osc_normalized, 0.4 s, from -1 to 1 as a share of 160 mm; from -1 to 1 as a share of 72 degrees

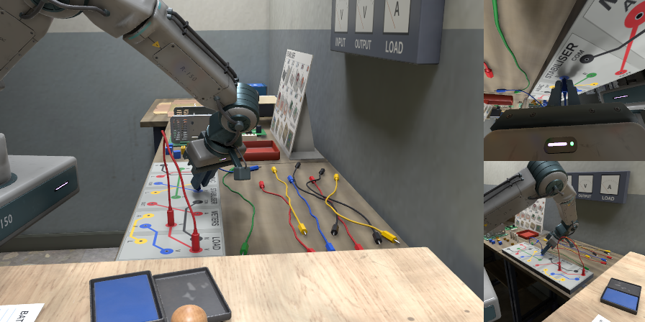R 474 141 49, -44 47 -76, -71 -71 -2, 11. Base. Camera 696 -800 354, -14 96 -26, 99 14 -1

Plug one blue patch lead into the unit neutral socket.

[0.009, -0.006, 0.045, 0.013, 0.012, 0.001, 0.87, 0.000, 0.000, 0.000]
